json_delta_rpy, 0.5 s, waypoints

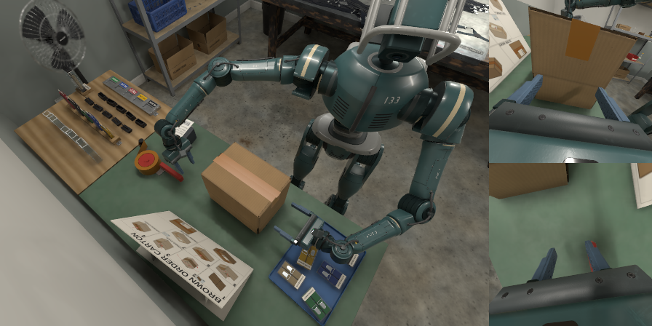R 455 -551 944, 8 25 -97, 99 -16 4, 55. L 475 -82 977, -18 -97 -18, -98 18 0, 102. Base. Camera 791 -52 1830, -45 -27 -85, -48 88 -3

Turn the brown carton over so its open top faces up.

{"right": {"position": {"x": -15.0, "y": 43.9, "z": 8.4}, "rotation": {"roll": 22.4, "pitch": -3.2, "yaw": -0.7}, "grip": 0.53}, "left": {"position": {"x": 0.1, "y": 0.1, "z": 0.2}}, "base": {"forward": 0.0, "left": -0.1, "turn_left": 0.0}}
